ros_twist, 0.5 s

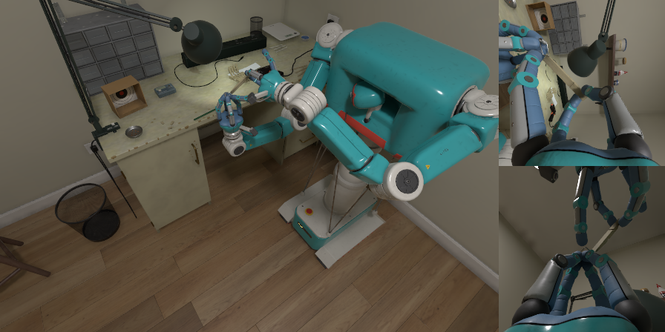R 560 -207 1064, 9 3 100, -31 -95 6, 0, tips 0 -7 124, 7 0 124, 0 7 125, -7 0 124. L 489 -190 1123, 11 -99 -8, 62 1 78, 4, tips 0 8 123, 75 0 122, 0 -9 122, -76 0 122. Camera 881 372 1540, -37 -52 -77, -82 57 1

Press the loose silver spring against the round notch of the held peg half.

right_twist: {linear: {x: 0.000, y: 0.000, z: 0.000}, angular: {x: 0.00, y: 0.00, z: 0.00}}
right_gripper: {position: 0.000}
right_thumb: {thumb_x: 0.000, thumb_y: 0.000, thumb_z: 0.000}
right_index: {index_x: 0.000, index_y: 0.000, index_z: 0.000}
right_middle: {middle_x: 0.000, middle_y: 0.000, middle_z: 0.000}
right_ring: {ring_x: 0.000, ring_y: 0.000, ring_z: 0.000}
left_twist: {linear: {x: 0.002, y: -0.007, z: 0.003}, angular: {x: 0.10, y: 0.04, z: 0.06}}
left_gripper: {position: 0.000}
left_thumb: {thumb_x: 0.000, thumb_y: 0.000, thumb_z: 0.000}
left_index: {index_x: 0.000, index_y: 0.000, index_z: 0.000}
left_middle: {middle_x: 0.000, middle_y: 0.000, middle_z: 0.000}
left_ring: {ring_x: 0.000, ring_y: 0.000, ring_z: 0.000}
